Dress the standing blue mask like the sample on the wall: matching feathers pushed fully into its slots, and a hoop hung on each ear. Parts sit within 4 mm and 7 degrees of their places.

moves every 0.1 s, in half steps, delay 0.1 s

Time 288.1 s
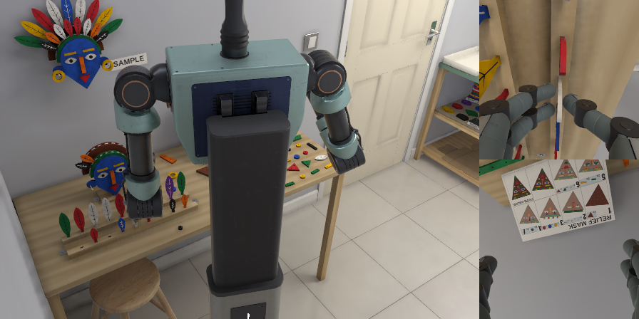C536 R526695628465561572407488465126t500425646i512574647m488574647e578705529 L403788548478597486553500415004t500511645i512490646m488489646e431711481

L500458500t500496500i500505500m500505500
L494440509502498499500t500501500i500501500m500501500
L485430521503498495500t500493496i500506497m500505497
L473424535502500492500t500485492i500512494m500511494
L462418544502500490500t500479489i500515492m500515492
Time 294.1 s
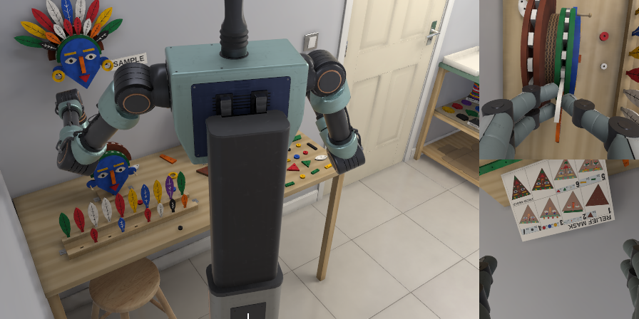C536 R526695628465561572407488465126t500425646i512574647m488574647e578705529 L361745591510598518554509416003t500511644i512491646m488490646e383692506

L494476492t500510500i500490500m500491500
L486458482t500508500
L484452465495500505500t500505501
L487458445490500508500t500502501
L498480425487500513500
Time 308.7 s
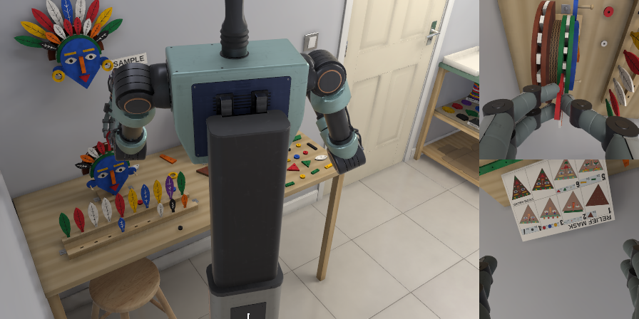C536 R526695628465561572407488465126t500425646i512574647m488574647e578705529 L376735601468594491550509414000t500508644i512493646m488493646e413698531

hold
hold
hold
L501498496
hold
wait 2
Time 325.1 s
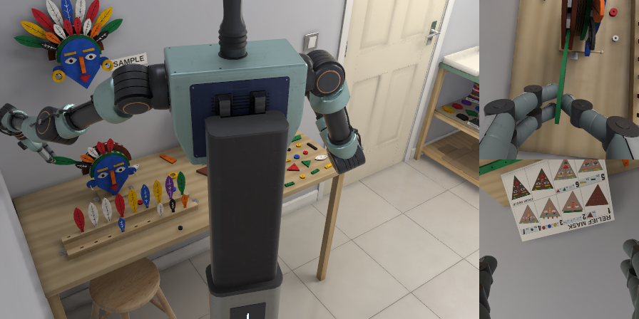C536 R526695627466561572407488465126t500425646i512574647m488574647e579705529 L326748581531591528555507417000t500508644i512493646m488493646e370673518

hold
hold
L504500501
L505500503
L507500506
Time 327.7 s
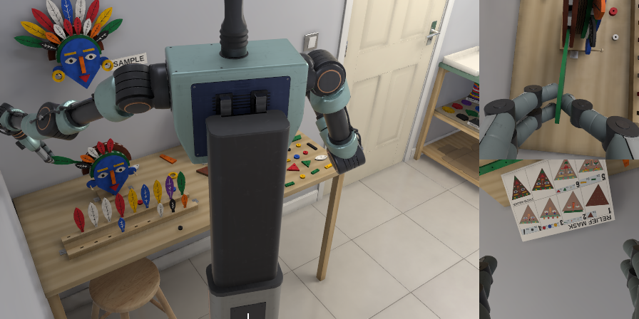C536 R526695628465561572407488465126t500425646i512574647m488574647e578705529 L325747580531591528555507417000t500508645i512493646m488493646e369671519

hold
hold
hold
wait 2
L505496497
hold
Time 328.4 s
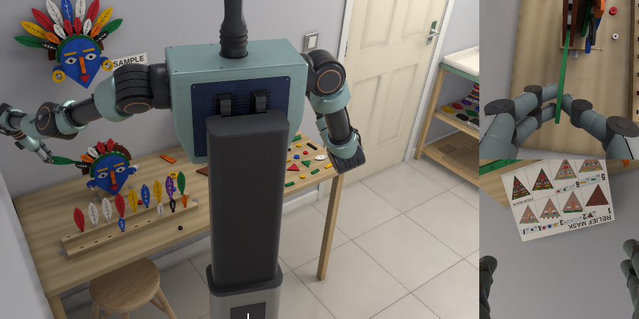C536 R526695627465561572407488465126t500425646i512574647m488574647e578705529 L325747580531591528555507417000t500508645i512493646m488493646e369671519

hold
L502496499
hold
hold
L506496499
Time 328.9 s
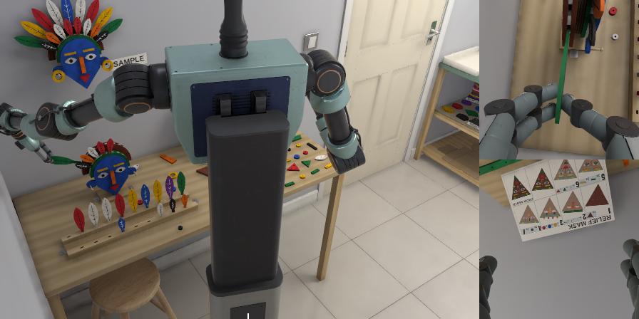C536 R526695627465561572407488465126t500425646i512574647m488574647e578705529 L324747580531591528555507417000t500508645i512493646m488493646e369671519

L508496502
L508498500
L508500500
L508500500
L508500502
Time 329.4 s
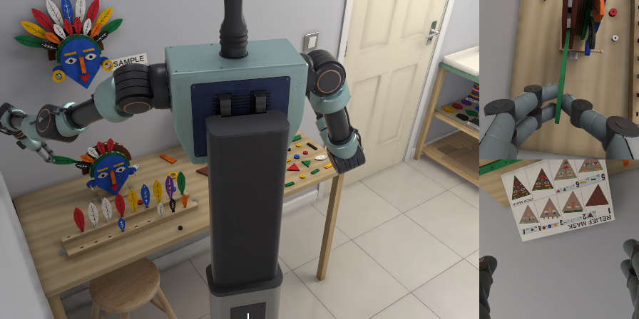C536 R526695627465561572407488465126t500425646i512574647m488574647e578705529 L326747580531591528555507417000t500508645i512493646m488493646e369672518

L508500502
L508500502
hold
hold
hold
L514502501502498500500
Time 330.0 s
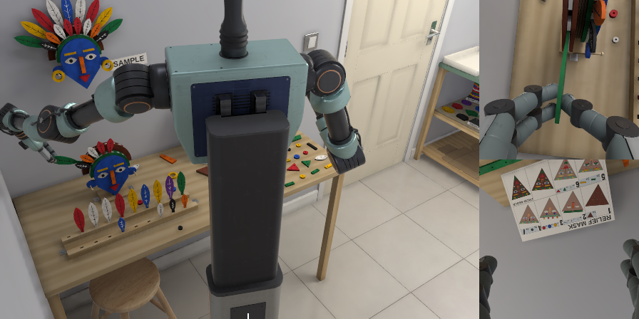C536 R526695627465561572407488465126t500425646i512574647m488574647e578705529 L327748581531591528555507417000t500508645i512493646m488493646e370673518

L524508504502496500500
L526510504502496500500
L522506503
L514502501502498500500
L506498499
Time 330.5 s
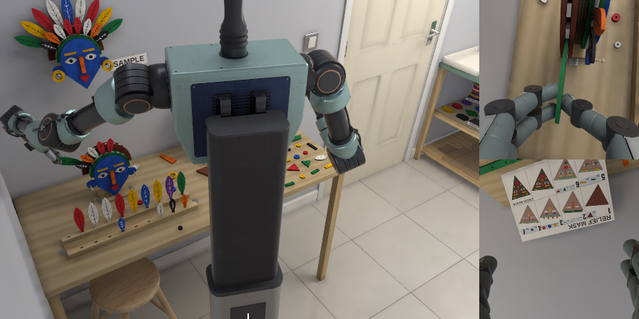C536 R526695627465561572407488465126t500425646i512574647m488574647e578705529 L331750583529591529557508418000t500508645i512493646m488493646e371678513

hold
hold
Lt500486494i500512495m500513494
L502496499t500495498i500504498m500504498
Lt500501500i500499500m500499500
Lt500502500i500498500m500498500
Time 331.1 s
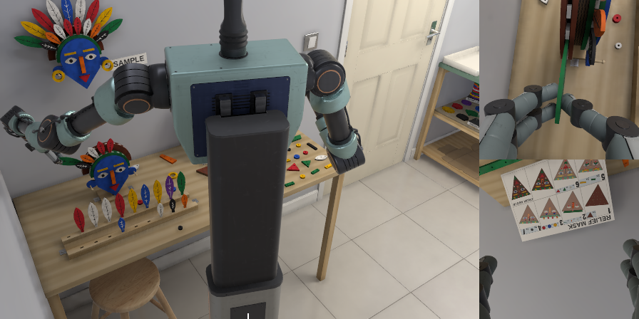C536 R526695627465561572407488465126t500425646i512574647m488574647e578705529 L331750583529591530558508419000t500509645i512493647m488492646e371678513

L502496499t500503500i500497500m500497500
L499494496t500504500i500496500m500496500
L485486486498500501500t500510500i500490500m500490500
L471476476495500505500t500508500
L478470474489502510500
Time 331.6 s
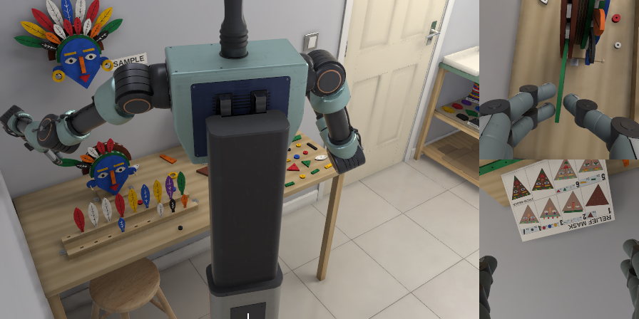C536 R526695628465561572407488465126t500425646i512574647m488574647e578705529 L329748581529591529557508419014t500517645i512486647m488485646e370676513

L498470475482504516500
L520478476477504519500m500499500
L539488476477502519500
L560498473477502519500
L579508472475504519500
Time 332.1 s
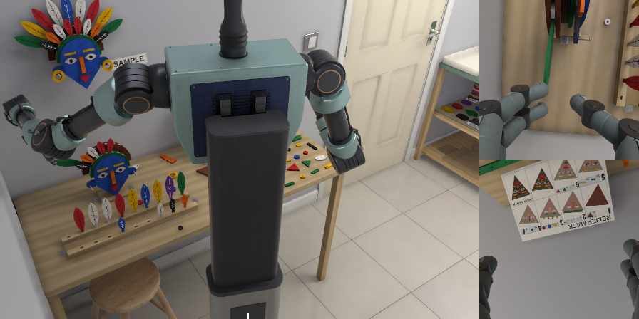C536 R526695627465561572407488465126t500425646i512574647m488574647e578705529 L330744575517598514555502416022t500520645i512481647m488481646e370679505

L595518472477504517500
L603524474482502514500
L605530474485502513500
L607534476487502511500
L606536480491502510500
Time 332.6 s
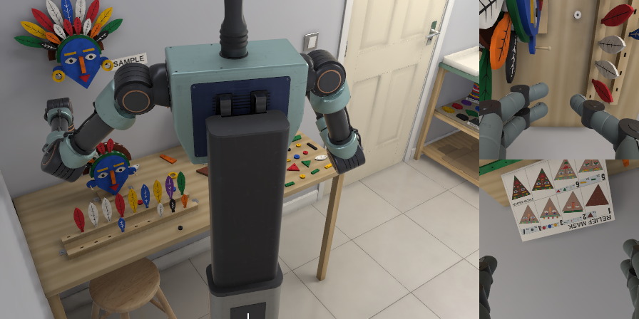C536 R526695627465561572407488465126t500425646i512574647m488574647e578705529 L356750567500600494553495415022t500520645i512481647m488481646e382693494

L605538484494502509500
L604542488496500507500
L605546492498500508500
L599550499500500508500
L594556504500500508500
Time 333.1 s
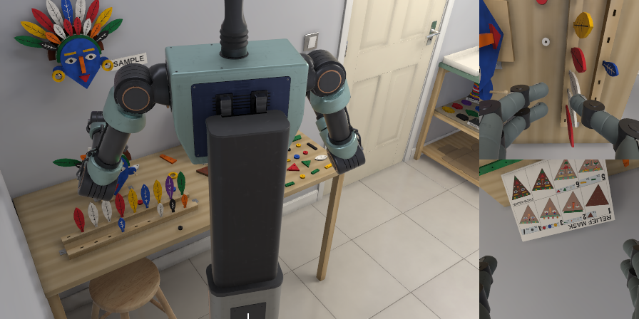C536 R526695627465561572407488465126t500425646i512574647m488574647e578705529 L381761565492599490553495415022t500520645i512481647m488481646e401705492

L576562508502500509500
L553564511502500509500
L529560507
L510548502
L500528498
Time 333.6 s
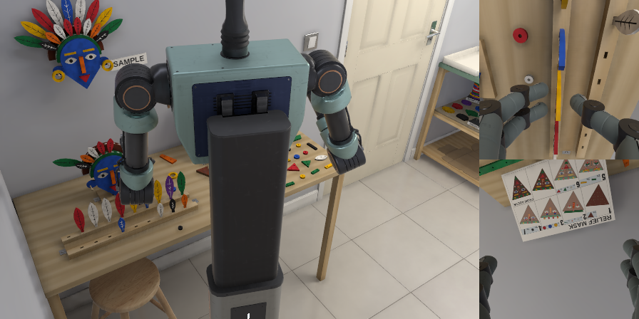C536 R527695628465561572407488465126t500425646i512574647m488574647e578705529 L399778567485598490553499415022t500520645i512481647m488481646e424711496

hold
L500500498
hold
Lt500497500i500504500m500504500
L499500498t500496500i500505500m500505500
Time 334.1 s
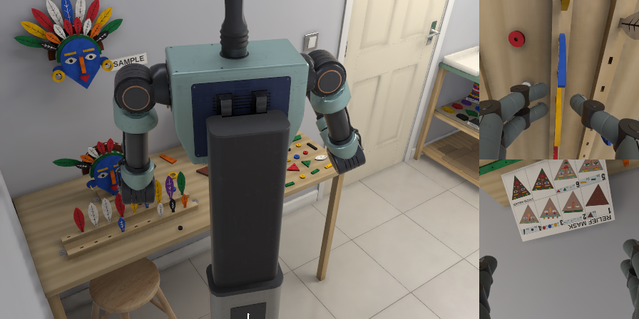C536 R526695627465561572407488465126t500425646i512574647m488574647e578705529 L399781567486599491553500415022t500520645i512481647m488481646e424711496

L499502498i500505500
L499502498t500496500i500505500m500505500
Lt500496500i500505500m500505500
Li500505500m500505500
Lt500496501i500505500m500505500
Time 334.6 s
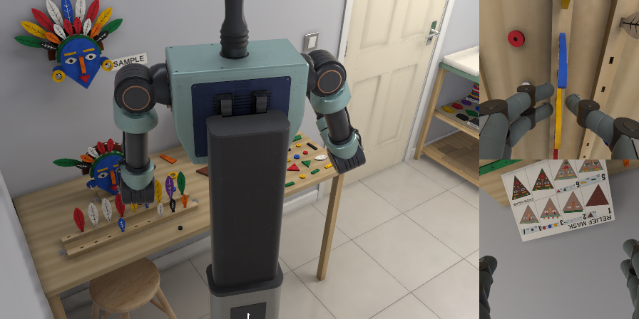C536 R526695627465561572407488465126t500425646i512574647m488574647e578705529 L398781567486599491553500415009t500514645i512488647m488488647e424711496

Lt500496501i500505500m500505500
L500494498t500496500i500505500m500505500
L500476498i500504500m500505500
L496456499t500492496i500506497m500505497
L484440506501502496500t500484492i500511494m500510494
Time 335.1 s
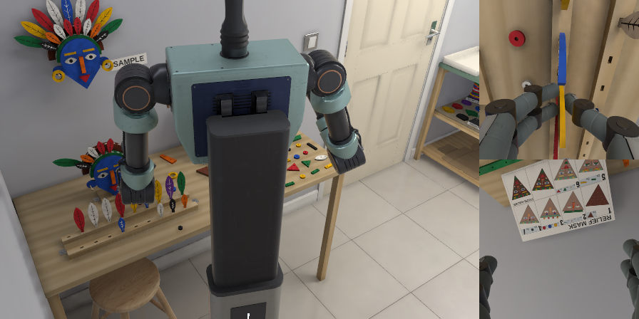C536 R526695628465561572407488465126t500425646i512574647m488574647e578705529 L399778567486599491553500415001t500511646i512493648m488493647e424711495

L466430514502502490500t500478488i500516491m500515492
L444426526504500484500t500480489i500515492
L427430530502500482500
L417432527503502480500
L414436522503502480500
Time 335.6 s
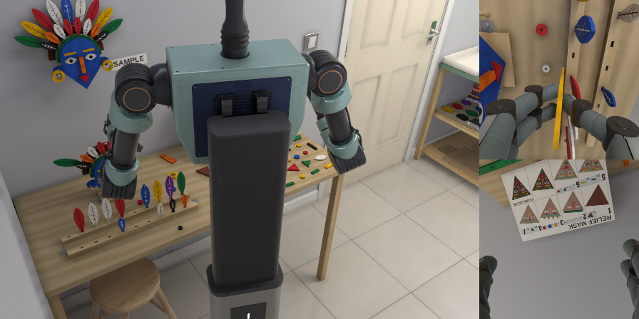C536 R526695627465561572407488465126t500425646i512574647m488574647e578705529 L386760573497600493552496415000t500509645i512494646m488493646e402705500

L411434518505502481500
L410436513505502481500
L409438509507500481500
L406438506509500480500
L405442502511500480500
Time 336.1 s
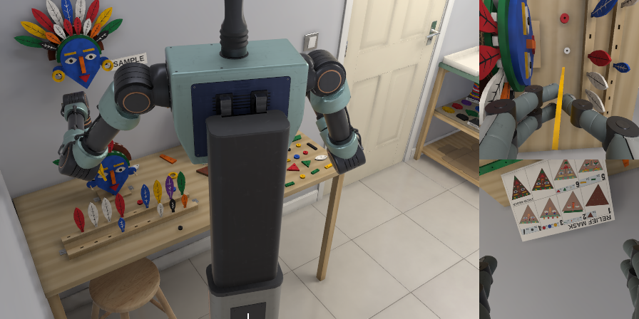C536 R526695627465561572407488465126t500425646i512574647m488574647e578705529 L364745577513599497550491414000t500509645i512494646m488493646e382692503

L403444499513498481500
L410454497519496480500
L418464499524494477500
L437482505528492478500
L460502513530492478500
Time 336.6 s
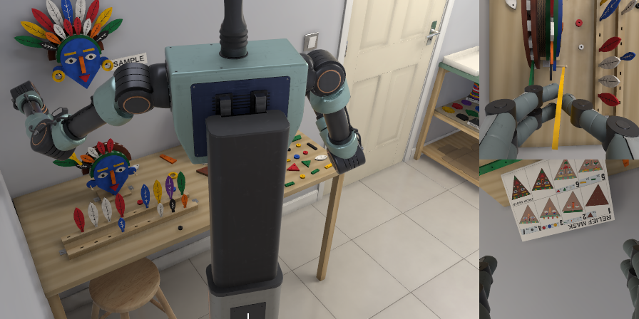C536 R526695627465561572407488465126t500425646i512574647m488574647e578705529 L338732578534593514551495414000t500509645i512494646m488493646e368675508

L483520520529492480500
L498528526529492480500
L510530527522494485500
L513526522514496491500
L512514511
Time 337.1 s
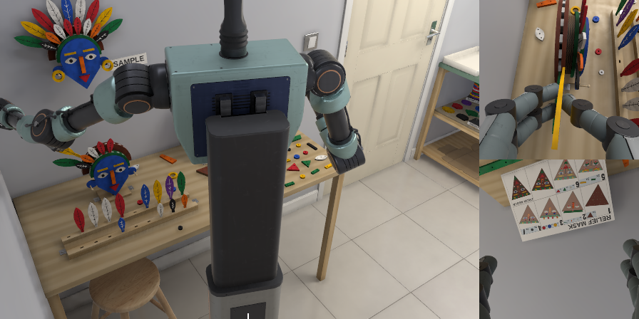C536 R526695627465561572407488465126t500425646i512574647m488574647e578705529 L335737584547580537556505417000t500509645i512494646m488493646e368673514

L506502501502498499500
hold
hold
hold
hold
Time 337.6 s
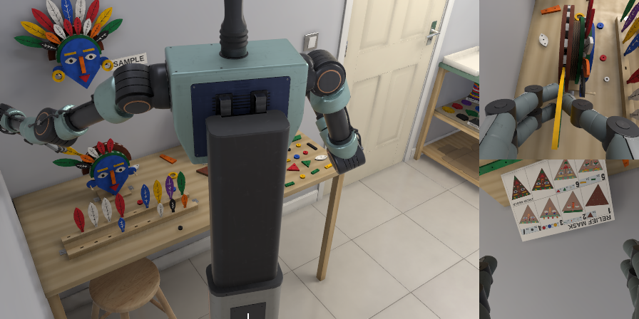C536 R526695627465561572407488465126t500425646i512574647m488574647e578705529 L336739586548578540557507418000t500509645i512494646m488493646e369674515

L504500499
L506502499
L508502500
L508502500
L506502499
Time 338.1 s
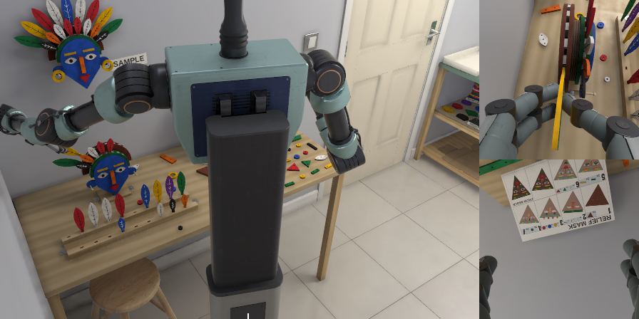C536 R526695627465561572407488465126t500425646i512574647m488574647e578705529 L337740586548578540557507418000t500509645i512494646m488493646e370674515

L506502499
L508502502
L510502502
hold
L504498499t500481490i500516492m500516492
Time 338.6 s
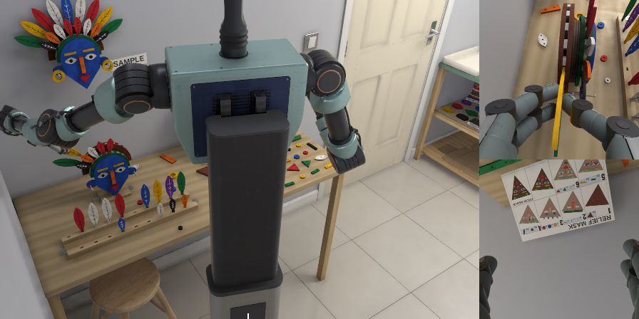C536 R526695627465561572407488465126t500425646i512574647m488574647e578705529 L338741587548578540557506418000t500509645i512494646m488493646e370675515

hold
hold
L510506502
L517514508498502500500
L518514509
L515510508
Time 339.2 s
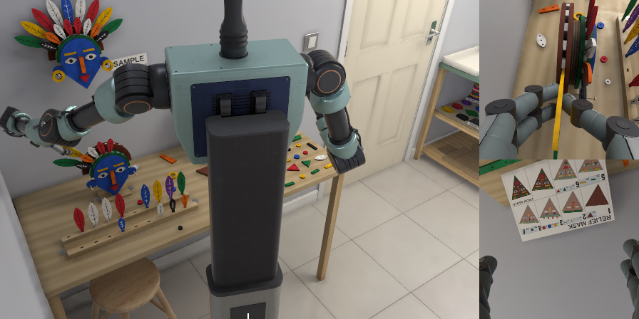C536 R526695627465561572407488465126t500425646i512574647m488574647e578705529 L340744589549578539556506418000t500509645i512494646m488493646e371675518

L512506503
L506500499
hold
hold
Lt500486493i500512494m500512494
L504500499t500495498i500504498m500504498
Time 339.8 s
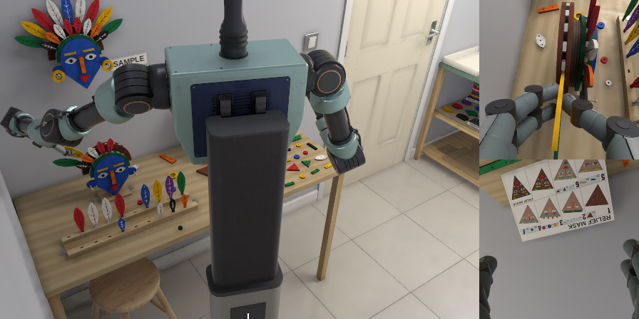C536 R526695627465561572407488465126t500425646i512574647m488574647e578705529 L341745589548578539556506418000t500509645i512494646m488493646e372676518

L502498499t500501500i500499500m500499500
Lt500502500i500498500m500498500
Lt500503500i500497500m500497500
L501494496t500504500i500496500m500496500
L488480489500500502500t500510500i500490500m500490500
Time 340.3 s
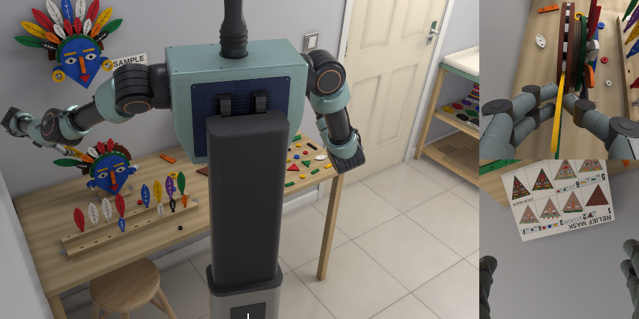C536 R526695628465561572407488465126t500425646i512574647m488574647e578705529 L341745589549578539556505418005t500513645i512490646m488490646e372675519

L476464480499500504500t500507500
L466448469495500511500
L462442460490500516500
L473456450485500521500
L489480442480500522500i500499500
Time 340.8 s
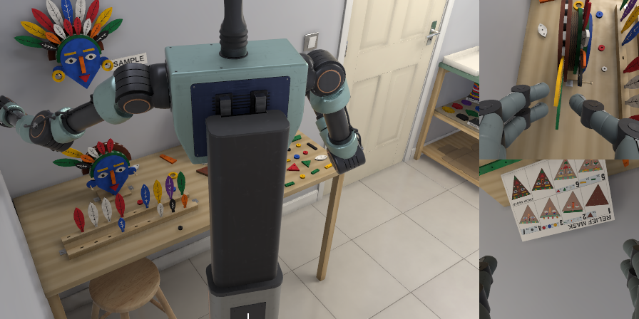C536 R526695627465561572407488465126t500425646i512574647m488574647e579705529 L333734583541584534556506417021t500519645i512482646m488481646e368674511

L512508433476502523500
L532532429476504521500t500501500
L547552427477504519500
L554558431479504518500
L562560433482504516500
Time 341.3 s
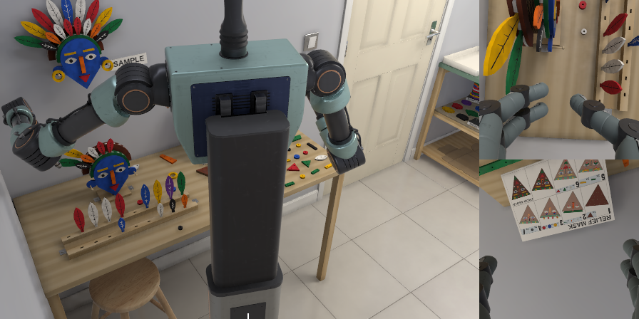C536 R526695627465561572407488465126t500425646i512574647m488574647e578705529 L340744563522597512553499415022t500520645i512481646m488481646e365674487

L562558433484502517500
L560558430486500517500
L558560430489500518500
L546568437493500519500
L531576450496500516500
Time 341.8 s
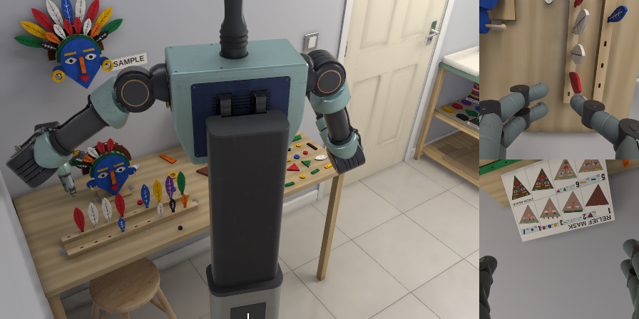C536 R526695627465561572407488465126t500425646i512574647m488574647e578705529 L354761545505600501553498415022t500520645i512481646m488481646e369676471

L516580469498500510500
L506578485499500506500
L501568494
L500548498
L502524499
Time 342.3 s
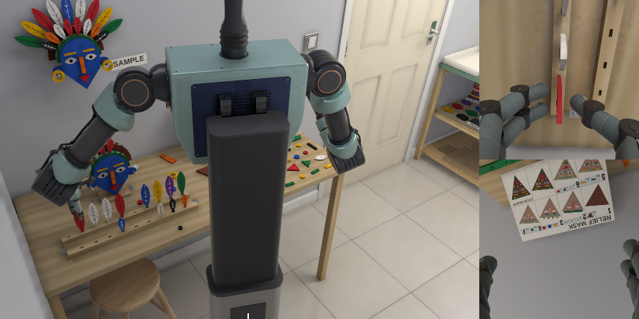C536 R526695628465561572407488465126t500425646i512574647m488574647e578705529 L356780541501600500553499415022t500520645i512481646m488481646e381689472

L502506499
L500498498
hold
hold
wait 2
L498498500
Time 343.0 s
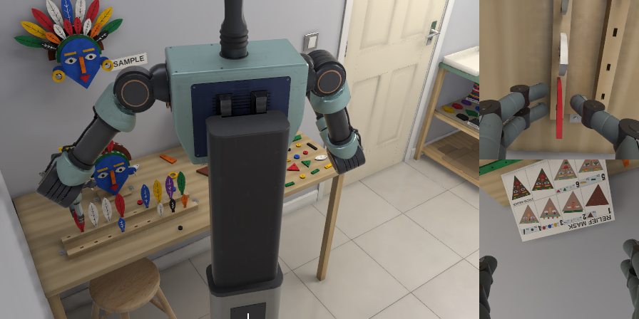C536 R526695627465561572407488465126t500425646i512574647m488574647e578705529 L356781541500600500553500415022t500520645i512481646m488481646e382690473

hold
hold
hold
L502500499t500496500i500505500m500504500
L503502497
Lm500504500
